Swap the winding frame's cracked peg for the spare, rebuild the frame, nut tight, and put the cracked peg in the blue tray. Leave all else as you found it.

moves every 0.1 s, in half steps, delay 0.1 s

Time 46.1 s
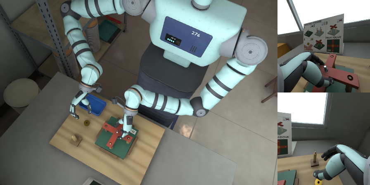C563 R460715330525581447409500458043t513512604i517567606m504567606e444658429 L500725313450585483469500595024t513487604i513436605m505463560e589692335

Rt500483500i497518499m501472473 Lm500500497
Rt500481499i496518498m501476465
Rt500486498m501487472
Lm500500498
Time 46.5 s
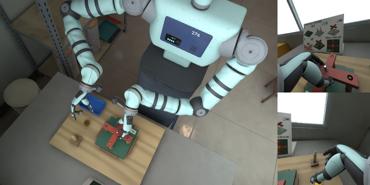C563 R460715330525581447409500458056t513494604i514586605m505538574e444658429 L500725313450585483469500595024t513487604i513436605m505463556e589692335

Rm500498494
Rm500500496
Rt500506501i499498501 L502496501t501494500i501507499m500499498
Rt500512501i499492501m500501498 L502484501502500494500t500496500i500505499m500499499e487490494
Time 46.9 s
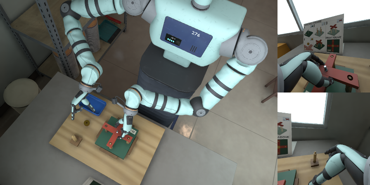C563 R460715330525581447409500458060t512490603i513589604m505536565e444658429 L500725313450585483469500595024t513487604i513436605m505463555e589692335

Rt500515501i500489501 L500472500505500488500m500500501e479482487
Rt500512500i500488500 L500468500503500490500i501506499e482480484
Rt500511500 L504464501t501494499i501507499e492486482
Rt500513500i500492499 L524456494500504500500t501493499i501508499e517502486
